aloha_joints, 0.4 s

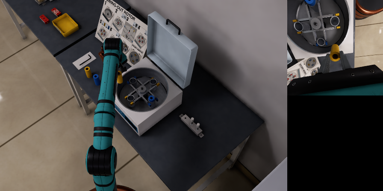R joints -82 12 76 0 92 -49, 166 712 251, 0 0 -100, -76 -64 0, 30. Base. Camera 286 -316 1709, 0 51 -86, 99 -9 -5
[-1.424, 0.213, 1.319, 0.004, 1.605, -0.848, 0.27, 0.000, 0.000, 0.000]

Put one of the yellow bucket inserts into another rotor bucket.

[-1.330, 0.073, 1.523, 0.000, 1.546, -0.941, 0.18, 0.000, 0.000, 0.000]
